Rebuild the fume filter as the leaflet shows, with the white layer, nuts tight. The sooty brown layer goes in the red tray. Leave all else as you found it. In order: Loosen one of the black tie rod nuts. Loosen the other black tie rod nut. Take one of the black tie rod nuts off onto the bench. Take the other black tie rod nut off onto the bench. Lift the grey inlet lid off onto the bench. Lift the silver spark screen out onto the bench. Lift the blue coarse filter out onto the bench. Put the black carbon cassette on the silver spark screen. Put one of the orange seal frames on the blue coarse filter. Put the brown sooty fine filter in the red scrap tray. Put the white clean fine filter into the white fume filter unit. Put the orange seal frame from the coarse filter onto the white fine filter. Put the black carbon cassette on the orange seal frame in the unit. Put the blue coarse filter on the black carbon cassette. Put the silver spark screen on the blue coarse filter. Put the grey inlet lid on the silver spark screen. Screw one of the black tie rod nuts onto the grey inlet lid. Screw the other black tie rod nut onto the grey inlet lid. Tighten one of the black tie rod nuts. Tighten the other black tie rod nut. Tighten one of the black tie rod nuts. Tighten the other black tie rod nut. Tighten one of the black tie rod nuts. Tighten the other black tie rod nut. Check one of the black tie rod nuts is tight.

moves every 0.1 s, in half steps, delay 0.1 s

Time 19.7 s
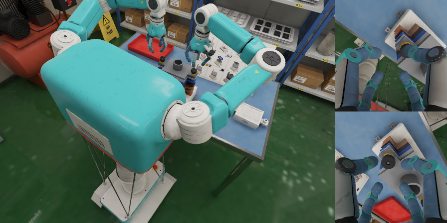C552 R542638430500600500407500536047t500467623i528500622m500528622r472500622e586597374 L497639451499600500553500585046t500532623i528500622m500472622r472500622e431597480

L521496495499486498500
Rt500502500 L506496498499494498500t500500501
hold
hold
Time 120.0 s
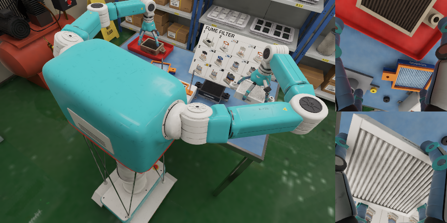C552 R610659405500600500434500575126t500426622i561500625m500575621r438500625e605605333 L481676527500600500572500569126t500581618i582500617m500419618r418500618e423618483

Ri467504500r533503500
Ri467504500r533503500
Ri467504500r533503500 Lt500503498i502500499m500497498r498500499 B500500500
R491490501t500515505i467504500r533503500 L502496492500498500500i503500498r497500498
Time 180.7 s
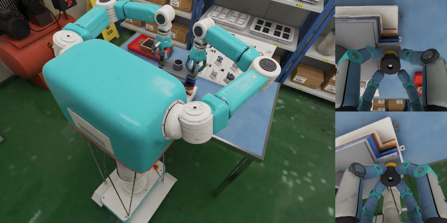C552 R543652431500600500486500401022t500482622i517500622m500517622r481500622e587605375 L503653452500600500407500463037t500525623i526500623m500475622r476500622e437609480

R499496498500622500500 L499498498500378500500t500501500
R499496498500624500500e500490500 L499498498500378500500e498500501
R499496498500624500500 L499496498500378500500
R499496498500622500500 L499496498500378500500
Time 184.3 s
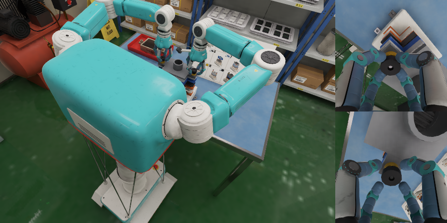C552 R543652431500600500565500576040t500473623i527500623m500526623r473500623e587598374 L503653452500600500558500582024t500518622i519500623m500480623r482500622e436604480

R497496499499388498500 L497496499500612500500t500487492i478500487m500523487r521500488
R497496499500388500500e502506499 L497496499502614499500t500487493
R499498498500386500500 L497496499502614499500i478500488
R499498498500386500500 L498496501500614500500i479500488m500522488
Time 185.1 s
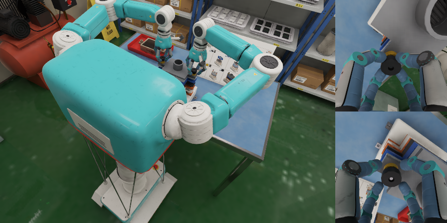C552 R543652431500600500418500558040t500473623i527500623m500526623r473500623e587602375 L503653451500600500576500435023t500518622i519500622m500481622r482500622e437607480

R497498499500388500500 L498496501500612500500
R497496499499386498500e500502500 L498496501500612500500
R500498500501386497500 L498496501500614500500e500500500
R500496500502388499500 L498496501500614500500
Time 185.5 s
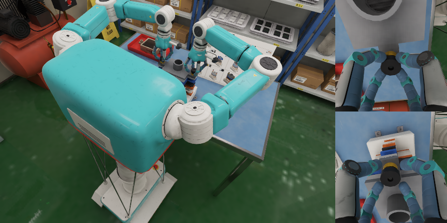C552 R542652431500600500402500478040t500473623i527500623m500526623r473500623e587604375 L503653451500600500503500400023t500518622i519500622m500481622r482500622e437608480

R499496498500386500500 L498496501500614500500
R499498498500386500500 L498496501499612498500
R499498498500388500500 L498496501499612498500
R499498498500388500500e500500500 L498496501500614500500
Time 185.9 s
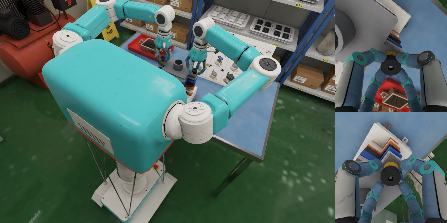C552 R543652431500600500450500413040t500473623i527500623m500526623r473500623e587605375 L503653451500600500428500431023t500518622i519500622m500481622r482500622e437609480

R499498498502388499500t500505500i495500500m500496500r506500500 L500496500502614499500t500492497i487500495m500512495r512500495
R499496498502386499500 L500496500502612499500t500499500i499500500m500501500r501500500
R499498498500408500500t500505500i495500500m500496500 L500496500500592500500t500501500i501500500m500499500r499500500
R498498501500452500500t500505500i495500500m500496500r506500500 L500496500500548500500t500502500i502500500m500498500r498500500
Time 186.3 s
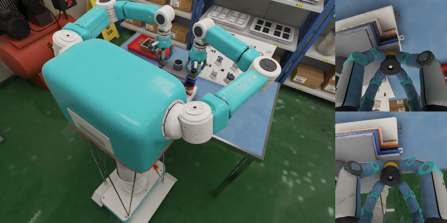C552 R543652431500600500530500405034t500477623i524500623m500524623r477500624e587606375 L503653451500600500400500506025t500519622i520500623m500480623r482500622e437609480

R499498498500510500500t500505500i495500500m500496500 L499498498500490500500t500503499i502500499m500497499r497500499
R499496498500568500500t500499500m500496500r501500500 L499498498500432500500t500503499i502500499r496500499
R499496498500604500500t500503499i496500499m500497499r505500498e502492499 L499496498500396500500i502500499r497500500
R499498498500618500500t500510495i487500494m500489495r514500493 L499496498500382500500t500502501i503500500m500497500r497500501
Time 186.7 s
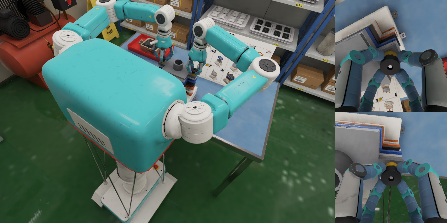C552 R543652431500600500529500404027t500480624i520500624m500520623r480500624e587606375 L503653452500600500400500505031t500522622i523500623m500478622r479500621e437609480

R499498498500622500500t500515493i480500489m500482490r522500488 L499498498500378500500t500503501r497500501
R499498498500624500500t500511495i484500492m500486493r517500492 L499498498500378500500i502500501m500497501r497500501
R499496498500622500500r516500492e499490498 L499496498500378500500
R499496498500622500500r517500492 L498496497500378500500r498500501
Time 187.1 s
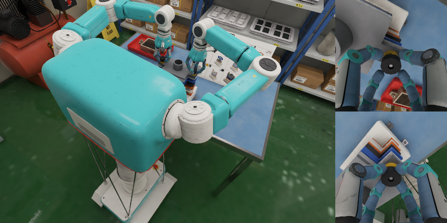C552 R543653431500600500445500417023t500482623i518500623m500518622r482500623e587605375 L503653452500600500433500426037t500525623i525500623m500475622r475500622e436608480

R499496498500622500500i484500492 L498498497500378500500i501500500
R499496498500622500500 L499496498500378500500
R499496498500622500500e502490496 L499498498500378500500t500501501
R499496498499622503500 L499498498500378500500
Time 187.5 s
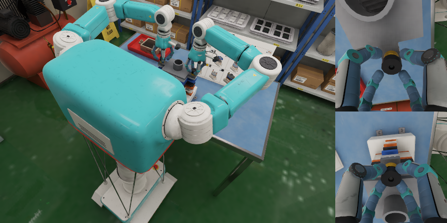C552 R543653431501600500400501491023t500482623i518500623m500518622r482500623e587604375 L503653452500600500516500401039t500526623i527500623m500474623r474500623e436608480

R501496497501622502500 L499498498500378500500
R501496497500622500500 L499496498500378500500
R499496498500622500500t500511495m500485493r518500491e501488497 L499496498500378500500
R499496498498622501500t500513494i481500490m500483491r520500489 L499496498500380500500
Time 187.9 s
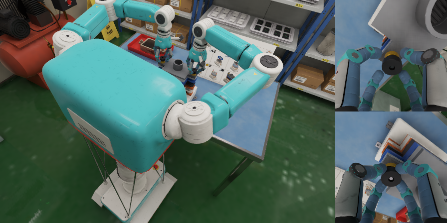C552 R543653431500600500431500572023t500482623i518500623m500518622r482500623e587602375 L503653452500600500587500451040t500527624i527500623m500474623r474500623e436607480

R499496498500622500500t500510495i485501492m500487494r517501492 L499498498500380500500
R499496498500622500500i485501492r516501492 L499498498500378500500
R499496498501622502500i485501492r516501492 L499498498500378500500
R499496498501622502500i485501492r516501492e499486498 L499496498500378500500
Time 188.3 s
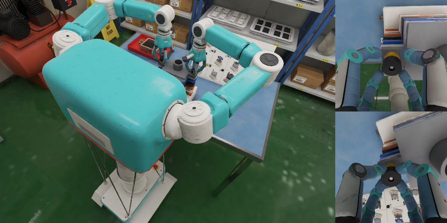C552 R543653431501600500514500599023t500482623i518500623m500518622r482500623e587600375 L503653452500600500593500537040t500527624i527500623m500474623r474500623e436606480

R499496498500620500500 L499496498500378500500
R499496498500622500500i484501492m500486493r517501491 L498496497500378500500
R499496498501622502500 L499498496500378500500
R501496497501622502500 L501498497500378500500
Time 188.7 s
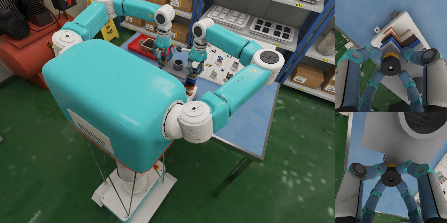C552 R543653431500600500586500551023t500482623i518500623m500518622r482500623e586598375 L503653452500600500529500596040t500527624i527500623m500474623r474500623e436604480

R499496498500624500500t500506498i491501496m500492497r510501496e497484499 L499496498498378501500t500494500i495500500m500505500r505500500
R499496498500622500500t500501500i499500500m500499500r501500500 L497496499498378501500
R499496498500598500500t500499500i501500500m500501500r499500500 L499498498500402500500t500494500i495500500m500505500r505500500
R501496497500554500500t500498500i502500500m500502500r498500500 L499498498500448500500t500494500i495500500m500505500r506500500
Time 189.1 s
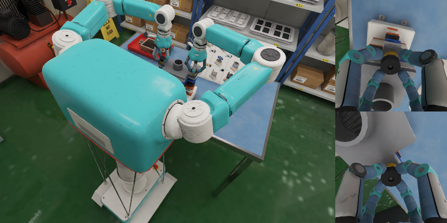C552 R543653431500600500594500465024t500481623i519500623m500519622r481500623e586595374 L503653452500600500443500582033t500523624i524500623m500477623r476500623e436602480

Rt500497499i503500499m500504499r497500499 L500496500500484500500i495500500m500505500r505500500
Rt500494500i506500500m500506500r493500500 Lt500497499i497500499m500503499r503500499
Rt500494500i506500500r494500500 Lt500493496i490500495m500511495r510500495
R499498498500496500500t500496500m500504501 L499498498500504500500t500489494i485500492m500516492r514500492
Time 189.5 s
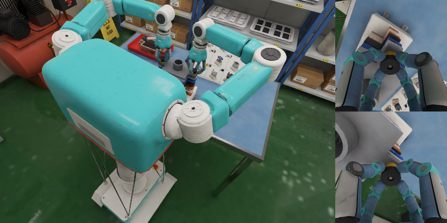C552 R543652431500600500583500444032t500477623i522500623m500522622r478500623e586595374 L503653452500600500426500567025t500518624i520500624m500480624r481500623e436602480

R497498499500460500500 L499498498502542499500t500492496i489500495m500512494r510500495
R499498498500412500500 L499496498502588499500
R499498498500384500500e503506498 L499496498500614500500t500491495i487500494m500514493r512500494
R499498498502378499500 L499496498500620500500m500515493
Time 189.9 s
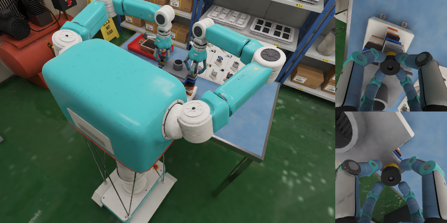C552 R543653431500600500596500472039t500473623i526500623m500526623r474500623e586596374 L503653452500600500450500586023t500517623i519500622m500481623r482500622e436603480

R499496498502378499500 L499496498500622500500t500490495i486500494r513500494
R498496497500380500500 L497496499500622500500t500489495i484500493m500517492r515500493
R499496498500380500500 L497496499500622500500t500487494i482500491m500520490r518500491
R497498499500378500500 L497496499502622499500t500486493i480500489m500522488r520500489
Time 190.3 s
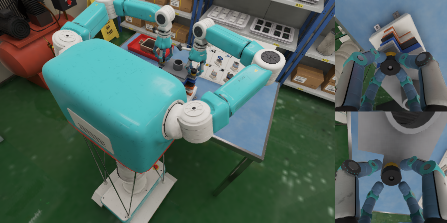C552 R543652431500600500582500558039t500473623i527500623m500526623r473500623e587598374 L503653452500600500536500593023t500517622i518500622m500481623r482500622e436605480

R497498499501378497500e498506504 L497496499502622499500t500485492m500523487r521500488
R497498499501378497500 L497496499500622500500t500486492m500522488r520500489
R497498499500378500500 L496496501500622500500t500486493i481500490m500521489r519500490
R499498498500378500500 L496496501500622500500
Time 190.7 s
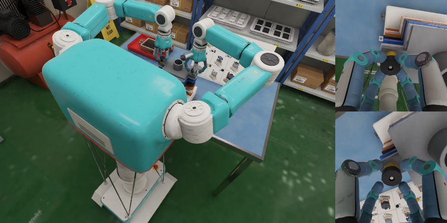C552 R543652431501600500506500600039t500473623i527500623m500526623r473500623e587600375 L503653451500600500595500530022t500517623i518500622m500481622r482500622e437606480

R499496498500378500500e502506499 L497496502502622499500
R496496498500378500500 L497496502502622499500t500487493i482500491m500520490r518500491
R497498499502378499500 L497496502500622500500
R500498500502378499500 L497496502500622500500
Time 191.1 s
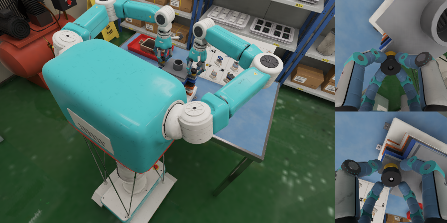C552 R543652431500600500426500567039t500473623i527500623m500526623r473500623e587602375 L503653451500600500583500444022t500517623i518500622m500482622r482500622e437607480

R499498498501378497500e502504499 L497496502500622500500i483500491m500518490r517500491e500496500
R499496498499378498500 L498496501500620500500
R499496498500378500500 L499496503500622500500
R499498498500380500500 L499496503500622500500
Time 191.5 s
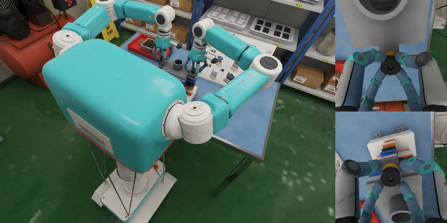C552 R543652431500600500401500483039t500473623i527500623m500526623r473500623e587603375 L503653451500600500509500400022t500517623i518500622m500482622r483500622e437608480

R499498498502378499500e500500500 L499496503502622499500
R498498501502378499500 L498496501501622497500
R500498500500378500500 L498496501499620498500
R499498498500378500500t500502500i498500500m500498500r503500500 L501496502500620500500t500489494i485500492m499516492r514500493
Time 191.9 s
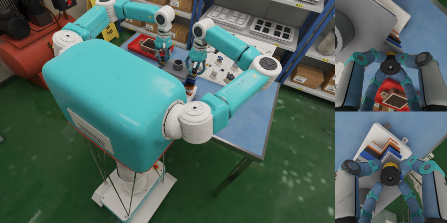C552 R543652431500600500451500413039t500473623i527500623m500526623r473500623e587604375 L503653451500600500427500432022t500517623i518500622m500481622r483500622e436609480

R499496498502378499500t500509500i495500500m500496500r505500500 L500496500502622499500t500495498i493500497m500507497r506500498
R499496498502382499500t500505500r505500500 L500496500502618499500t500501500i501500500m500499500r499500500
R499498498500420500500t500504500i495500500m500496500r505500500 L500496500500582500500t500502500i502500500m500498500r498500500
R499498498500466500500t500504500i495500500m500496500r506500500 Lt500503500i502500500m500498500r497500500
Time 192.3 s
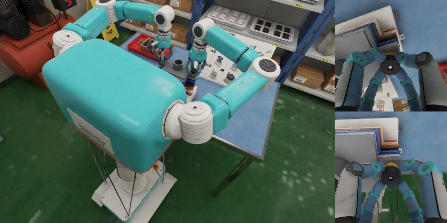C552 R543652431500600500537500407031t500479623i523500623m500523623r477500623e587606375 L503653452500600500401500512024t500518623i520500623m500480623r482500622e436610480

Rt500499500i495500500m500496500 L499498498500508500500t500504500i503500500m500497500r496500500
Rt500501500i498500500m500499500r503500499 Lt500507500i506500500m500494500r494500500
Rt500508496i490500495m500490495r511500494 Lm500495500r494500500
Rt500514493i481500489m500482490r520500489 Li503500500r496500501
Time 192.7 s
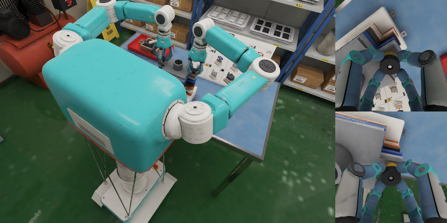C552 R543652431500600500550500414027t500479623i520500624m500520623r480500624e587607375 L503653452500600500404500528033t500523623i524500623m500477623r478500622e437610480

R499498498500514500500t500518490i475500484m500476486r526500484e500492500 L499496498500486500500r497500501
R499496498500554500500t500519489i473500483m500475485r528500482 L499496498500444500500
R499496498500594500500t500521487i471500480m500472482r531500479 L499496498500406500500
R499496498500610500500t500522487i470500480 L499498498500390500500
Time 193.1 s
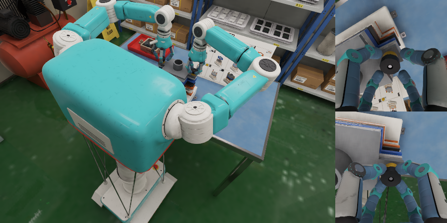C552 R543653431500600500535500406022t500482622i518500622m500517621r482500622e587606375 L503653452500600500401500511040t500527623i527500623m500474623r474500623e437609480

R499494498500614500500 L499498498500386500500
R499494498500614500500e499490498 L499498498500386500500
R499496498500614500500m500472481r531500478 L498496497500388500500
R501496497500614500500 L498496497501388502500
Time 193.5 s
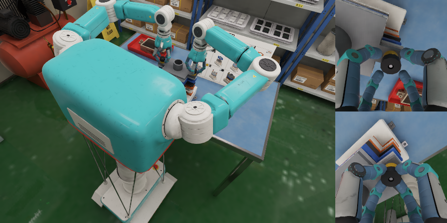C552 R543653431500600500455500411022t500482622i518500622m500517621r483500622e587605375 L503653452500600500424500435040t500527623i527500623m500474623r473500623e436609480

R501494497500612500500 L499498498501388502500
R501494497500614500500e500490500 L501498497500386500500e503498501
R501496497500614500500 L499496498500386500500
R501494497500614500500 L498496497500388500500
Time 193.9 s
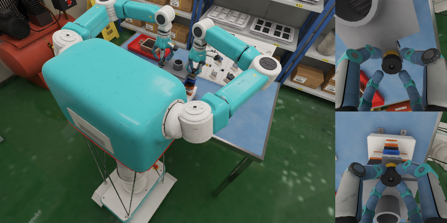C552 R543653431500600500404500473022t500482622i518500622m500517621r483500622e587604375 L503653452500600500498500400040t500527623i527500623m500474623r473500623e437608480

R501494497498614501500 L499496498500388500500
R501496497498612501500e502490496 L499498498500388500500
R501496497500612500500 L499496498500386500500
R499496496500614500500 L499496498502386499500
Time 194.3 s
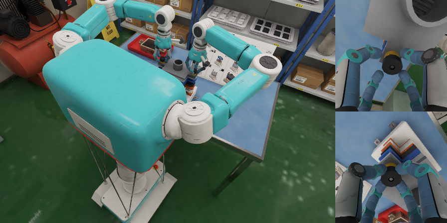C552 R543653431500600500415500553022t500482622i518500622m500517621r483500622e587602375 L503653452500600500572500430040t500527623i527500623m500474623r473500623e436607480

R499494496500610500500 L501498497500388500500
R501494497500598500500 L501498497500388500500
R498494497500586500500 L498496497500388500500
R498494497501582502500e501488497 L498496497500388500500
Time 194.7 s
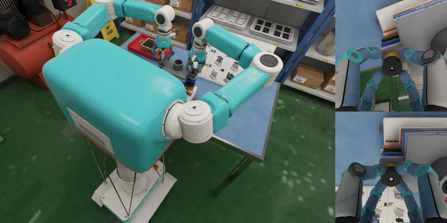C552 R543653431500600500478500597022t500482622i518500622m500517621r483500622e587601375 L503653452500600500600500507040t500527623i527500623m500474623r473500623e436606480

R498496497501582502500 L499498498500386500500
R498496497500580500500 L499498498501386502500
R498494497500580500500 L498496497500386500500
R499494498500582500500 L499496496500386500500
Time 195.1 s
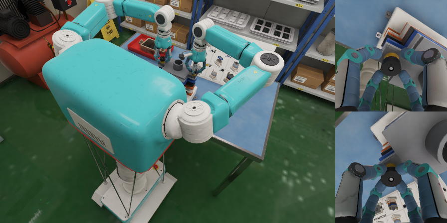C552 R543653431500600500536500593022t500482622i518500622m500517621r483500622e587600375 L503653452500600500562500578040t500527623i527500623m500474623r473500623e436604480

R499494498500582500500 L498496497500388500500
R498494497500580500500 L499496498500388500500
R499494498500580500500e499488498 L499498498500388500500t500495500i495500500m500504500r505500500
R499494498501582502500 L499498498500386500500i491500500
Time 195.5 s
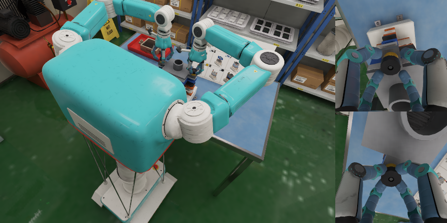C552 R543653431500600500582500557022t500482622i518500622m500517621r483500622e587599375 L503653452500600500484500599040t500527623i527500623m500474623r473500623e436603480

R499494498503582501500 L499496498500400500500t500495500i496500500m500504500r505500500
R499494498500582500500 L499496498500442500500t500495500i495500500m500504500r505500500
R499494498500576500500 Lt500495500i499500500m500504500r505500500
R499494498500556500500 Li499500500m500504500
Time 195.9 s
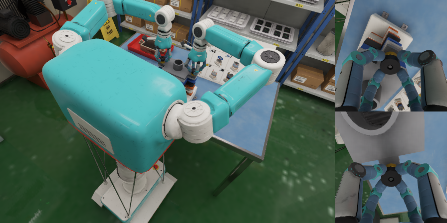C552 R543653431500600500600500502022t500482622i518500622m500517621r483500622e587597375 L503653452500600500427500568030t500521623i521500623m500478623r479500623e436602480

R499494498500538500500 L499496498500500500500t500499499i497500499m500503499r503500499
R499494498500530500500 Lt500492496i487500494m500512494r512500494
R499494498502528499500 Lt500489494i481500491m500517492r517500491
R499494498502528499500e499488498 Lm500517491r517500491
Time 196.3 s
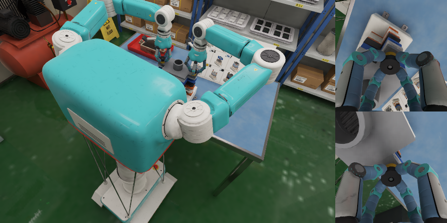C552 R543653431500600500595500470021t500482622i518500622m500517621r483500622e586597375 L503653452500600500426500567025t500518623i520500623m500480623r482500623e436602480

R499494498500526500500 L499496498t500489494i482500491m500517491r517500491
R499494498500522500500 Li481500490m500518491r518500490
R499494498500518500500 Lt500488494
R499494498500518500500 Li480500490m500519491r519500490
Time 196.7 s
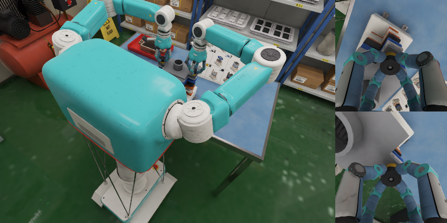C552 R543653431500600500589500454021t500482622i518500622m500517621r483500622e586595374 L503653452500600500426500567023t500517622i519500622m500481622r483500622e436602480

R499494498500518500500 Lm500519490
R499494498500516500500
R499494498500514500500
R499494498502510499500
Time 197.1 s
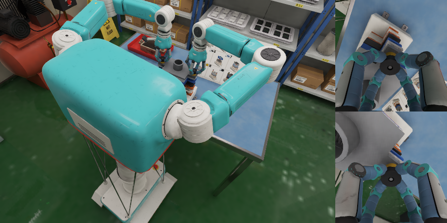C552 R543653431500600500583500444021t500482622i518500622m500517621r483500622e586595374 L503653452500600500426500567023t500517622i519500622m500481622r483500622e436602480

hold
hold
R499494498500502500500
Rt500519489i473501483m500474484r528501482 L499496498500502500500
Rt500509496i487500494m500487494r514500493 L499496498500532500500
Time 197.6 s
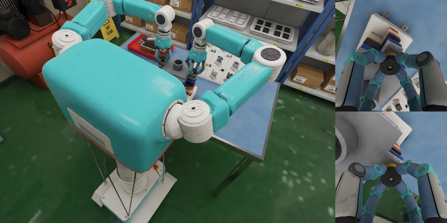C552 R543653431500600500581500441021t500482622i518500622m500517621r483500622e586595374 L503653452500600500426500567023t500517622i519500622m500481622r483500622e436602480

R499494498500500500500t500499500i500500501m500500501r500500501 L499496498500578500500
Rt500498500i501500500m500502500r498500500 L499496498500606500500
Rt500498499i502500499m500503499r498500499 L499496498499612498500
R499498498500472500500t500497500i503500499m500503499r497500499 L499496498499612498500
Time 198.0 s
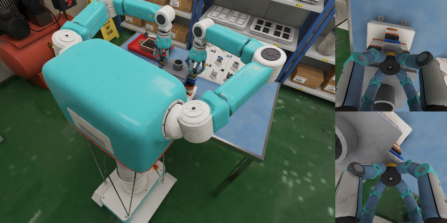C552 R543653431500600500581500442026t500480622i519500623m500519622r481500623e586595374 L503653452500600500465500594023t500517622i519500622m500481622r483500622e436603480

R499498498500430500500t500495500i506500500m500505500r494500500 L497496499502612499500
R498498497500404500500t500495501m500505501r494500500 L497496499502614499500t500487493i479500488m501520489r520500489
R499498498500398500500r496500501 L497496499500614500500t500485492i476500486m501523487r523500487
R497498499502396499500i502500501m500503502e502504499 L497496499500614500500t500484491i474500484m501525485r525500484
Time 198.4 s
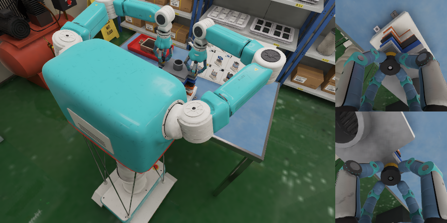C552 R543653431500600500598500480035t500475622i524500622m500523622r476500623e587597374 L503654452500600500546500589023t500517622i518500622m500481622r482500622e436605480

R499498498502394499500m500502501 L497496499502614499500
R498496497499394498500 L496496501502614499500
R499498498499396498500t500499500i501500500 L496496501500614500500i475500485
R497498499500396500500 L497496502500614500500
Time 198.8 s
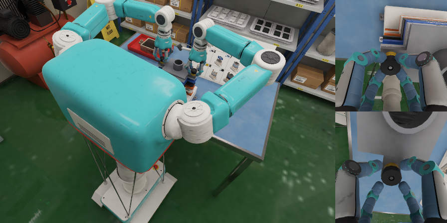C552 R543653431500600500584500554039t500474623i526500623m500526623r474500623e587598375 L503654451500600500597500526022t500517622i518500622m500481622r483500622e436606480

R497498499500396500500 L497496502500612500500
R497496499500394500500 L497496502502614499500
R497498499500394500500e500500500 L497496502502614499500
R499498498502396499500 L497496502500604500500
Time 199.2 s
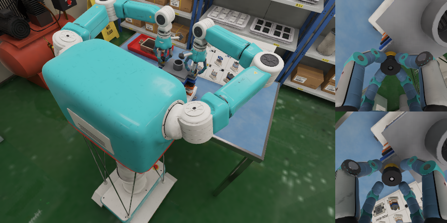C552 R543653431500600500522500597040t500473623i527500623m500526623r474500623e587601375 L503654451500600500584500446022t500517622i518500622m500481622r483500622e436607480

R499496498502396499500 L498496504500592500500
R499498498500396500500 L499496503500582500500
R498498501499396498500t500501501i498500500m500498500r502500500 L499496503502580499500
R500498500501394497500t500509501i495500500m500495500r506500500 L499496503502580499500
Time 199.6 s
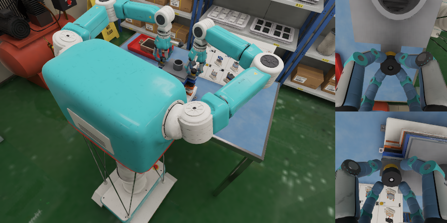C552 R543653431500600500448500586040t500473623i527500623m500526623r474500623e587602375 L503654451500600500530500405022t500517622i518500622m500482622r483500622e437608480

R500498500500396500500t500507500 L499496503500582500500
R499496498500426500500t500506500i495500500m500495500r506500500 L499496503500582500500
R499496498500468500500t500503500i495500500m500495500r505500500 L499496503502582499500
Rt500501500i495500500m500495500r501500500 L499496503502582499500
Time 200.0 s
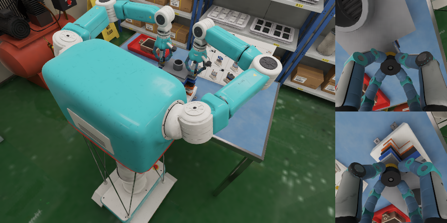C552 R543653431500600500406500533029t500480623i522500623m500522623r479500624e587603375 L503654451500600499472500404022t500517622i518500622m500482622r483500622e436609480

Rt500508496i491500496m500490496r512500495 L501496502500580500500
R498498501500500500500t500515492i481500490m500480489r523500488 L501496502500566500500t500483490i474501484r524501485
Rt500513493i485500491m500483490r520500489 L500496500502546499500
Rt500512494i486500492r519500490 L500496500502532499500
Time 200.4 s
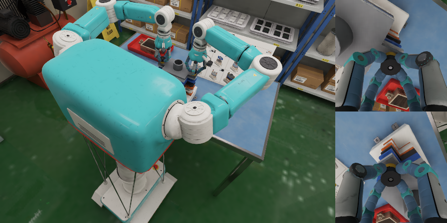C552 R543653431500600500405500530025t500482623i518500622m500520623r480500624e587604375 L503654451500600499426500433022t500517622i518500622m500482622r483500622e437610480

R499498498t500513494i485500492m500482490r520500489 L499498498500500500500
Ri484500492m500480490r521500489
Lt500482490i474501484r525501485
hold
